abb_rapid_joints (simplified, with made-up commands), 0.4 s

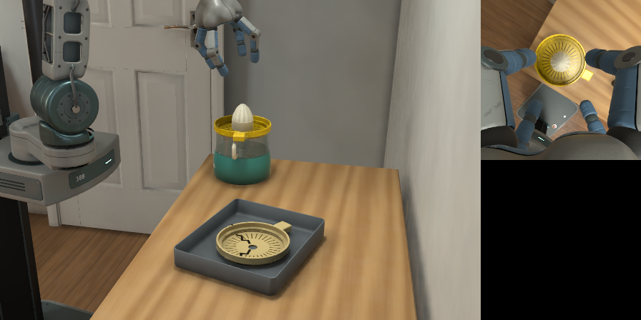R joints 29 -87 0 90 15 71 135, 450 238 301, 23 22 -95, 0 -97 -23, 93, tips 0 -56 158, 56 0 157, 0 56 157, -55 0 157. Torso joints 540. Camera 981 -1012 583, -35 86 -37, 92 38 1
MoveAbsJ [28.7,-87.0,-0.3,90.4,15.0,71.3,135.1], v10, fine, tool0;
g_MoveTo 92.9;
Set_thumb [0.0,-56.1,157.7];
Set_index [55.5,0.0,157.1];
Set_middle [0.0,55.8,157.2];
Set_ring [-55.2,0.0,157.1];
Set_torso [539.7];

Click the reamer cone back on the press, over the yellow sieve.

Stop;
